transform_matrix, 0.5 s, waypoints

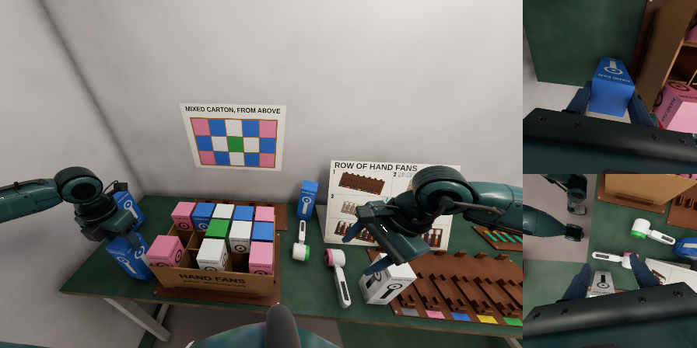R 349 -194 198, 2 27 -96, 91 39 13, 64. L 355 400 144, 0 0 -100, -8 -100 0, 55. Base. Head 5 36. Camera 116 8 577, 81 7 -59, 9 -100 0
right matrix: -0.405 0.914 0.020 0.349 0.882 0.385 0.270 -0.194 0.239 0.127 -0.963 0.198; gripper: 0.064
left matrix: 0.996 -0.084 -0.001 0.355 -0.084 -0.996 0.005 0.400 -0.001 -0.005 -1.000 0.144; gripper: 0.055
base: 0.000 0.000 0.000
head: 0.087 0.630

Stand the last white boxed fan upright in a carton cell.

right matrix: -0.052 0.999 -0.012 0.351 0.912 0.052 0.408 -0.298 0.408 0.010 -0.913 0.192
left matrix: 0.997 -0.082 -0.001 0.355 -0.082 -0.997 0.005 0.400 -0.001 -0.005 -1.000 0.150; gripper: 0.052
